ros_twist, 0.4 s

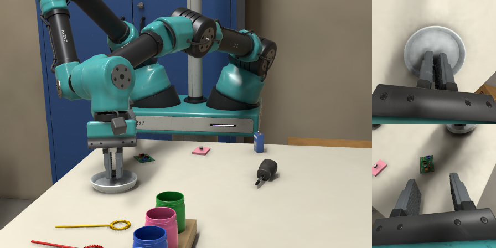R 645 -67 58, 73 53 -43, 59 -81 0, 50. L 864 -14 26, 23 7 -97, 28 -96 -1, 9. Camera 1784 313 383, -95 -18 -26, -19 98 -2

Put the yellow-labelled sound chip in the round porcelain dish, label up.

right_twist: {linear: {x: 0.000, y: 0.000, z: 0.000}, angular: {x: 0.00, y: 0.00, z: 0.00}}
right_gripper: {position: 0.050}
left_twist: {linear: {x: 0.000, y: 0.000, z: -0.004}, angular: {x: 0.00, y: 0.00, z: 0.00}}
left_gripper: {position: 0.000}
